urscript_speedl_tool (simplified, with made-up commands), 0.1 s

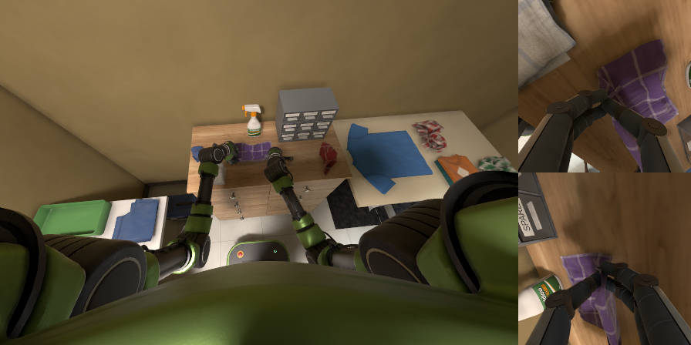R 73 776 478, 1 89 45, -3 45 -89, 0, tips 0 -5 146, 12 3 148, -12 3 147. L -127 783 483, 13 97 23, 50 -26 83, 0, tips 0 5 145, 12 -5 147, -12 -3 146. Base. Camera 1015, 0 89 46, 100 0 0

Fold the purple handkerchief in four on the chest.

right: speedl(in_tool([0.017, 0.118, -0.013, 0.00, 0.00, 0.00]), a=5)
right: rq_move(255)
right: set_thumb([0.000, 0.000, 0.000])
right: set_index([0.000, 0.000, 0.000])
right: set_middle([0.000, 0.000, 0.000])
left: speedl(in_tool([-0.072, -0.089, 0.008, 0.00, 0.00, 0.00]), a=5)
left: rq_move(255)
left: set_thumb([0.000, 0.000, 0.000])
left: set_index([0.000, 0.000, 0.000])
left: set_middle([0.000, 0.000, 0.000])
set_base([0.000, 0.000, 0.00])
